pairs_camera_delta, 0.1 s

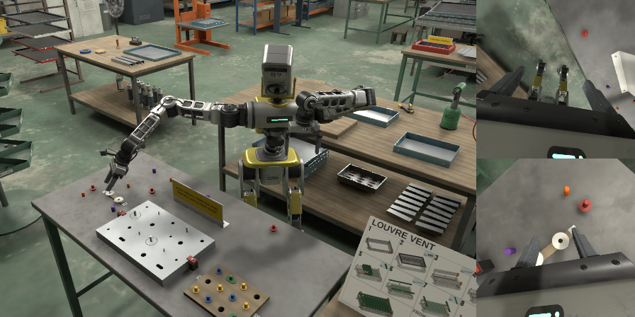R -588 118 1777, -53 82 23, -37 -46 81, 60. L 247 -28 1531, 0 87 50, -100 4 -8, 110. Base. Camera 1051, 0 -87 -50

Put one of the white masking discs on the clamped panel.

R: position x=-2 y=+24 z=+16 rotation rx=-0.2 ry=+2.0 rz=+1.0 | L: position x=+0 y=+0 z=+0 | base forward=+0 left=+0 turn_left=+0.0
